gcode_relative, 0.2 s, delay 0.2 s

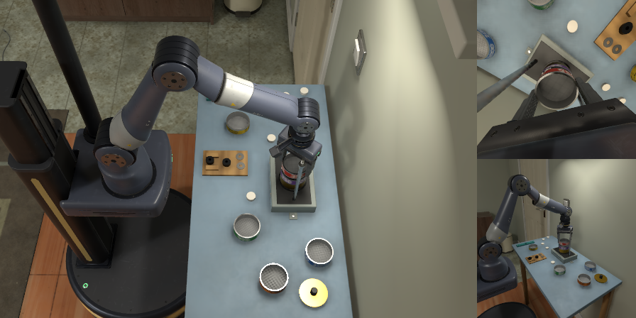R 549 -13 130, 0 0 -100, -80 59 0, 75. Base. Camera 390 -737 1284, 0 54 -84, 100 1 1

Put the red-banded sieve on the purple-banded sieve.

G91 G1 X-0.1 Y0.3 Z-4.2 A0.0 B0.0 C0.0 S66.4
